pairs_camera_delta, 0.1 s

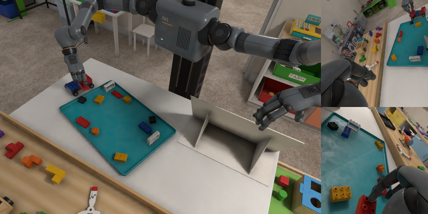R -386 -127 1084, -6 68 73, 43 67 -60, 20, tips 15 22 123, 26 72 124, 6 45 64, -14 43 57. L 334 31 623, -8 68 73, 100 3 8, 96, tips 17 13 122, 29 -106 123, 6 -107 125, -18 -107 121. Base. Camera 1607, 8 -68 -72

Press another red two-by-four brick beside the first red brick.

R: position x=-24 y=-33 z=+31 rotation rx=+1.6 ry=-3.6 rz=-4.0 grip=-15 thumb thumb_x=+3 thumb_y=+14 thumb_z=-3 index index_x=-1 index_y=-13 index_z=-3 middle middle_x=+0 middle_y=+0 middle_z=+0 ring ring_x=+0 ring_y=+0 ring_z=+1 | L: position x=+0 y=+0 z=+0 rotation rx=+0.0 ry=+0.0 rz=+0.0 | base forward=+0 left=+0 turn_left=+0.0
